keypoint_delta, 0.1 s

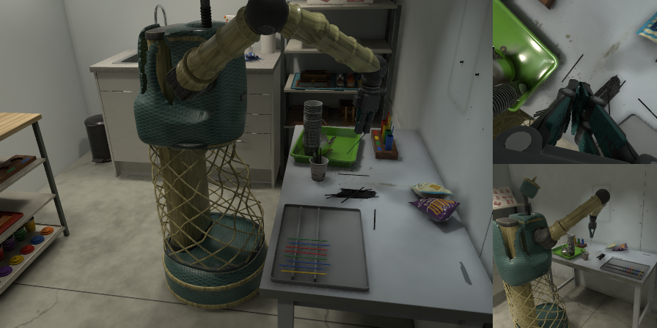R 410 565 1391, -5 99 9, 17 10 -98, 3. Base. Camera 778, -2 45 89, 100 4 0

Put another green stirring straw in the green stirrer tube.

R518489545520500507523500499 B500500500
